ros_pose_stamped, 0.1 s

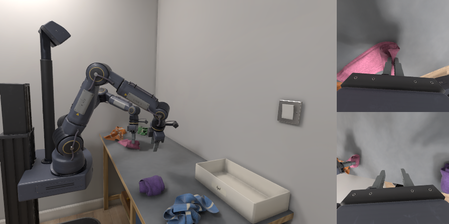R 458 -268 910, 4 47 -88, -8 -88 -47, 44. L 464 126 815, -6 -14 -99, -43 -89 15, 7. Base. Camera 87 -1167 1231, 44 89 -14, 90 -44 4
right_pose: {position: {x: 0.4580, y: -0.2676, z: 0.9103}, orientation: {x: -0.969, y: 0.042, z: -0.011, w: 0.242}}
right_gripper: {position: 0.0437}
left_pose: {position: {x: 0.4641, y: 0.1261, z: 0.8147}, orientation: {x: 0.972, y: -0.222, z: -0.012, w: 0.075}}
left_gripper: {position: 0.0072}
base: {forward: 0.0000, left: 0.0000, turn_left: 0.000}

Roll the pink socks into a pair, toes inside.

right_pose: {position: {x: 0.4580, y: -0.2676, z: 0.9102}, orientation: {x: -0.969, y: 0.042, z: -0.012, w: 0.242}}
left_pose: {position: {x: 0.4667, y: 0.1360, z: 0.8203}, orientation: {x: 0.973, y: -0.186, z: -0.023, w: 0.136}}
left_gripper: {position: 0.0000}
base: {forward: -0.0001, left: -0.0002, turn_left: 0.000}
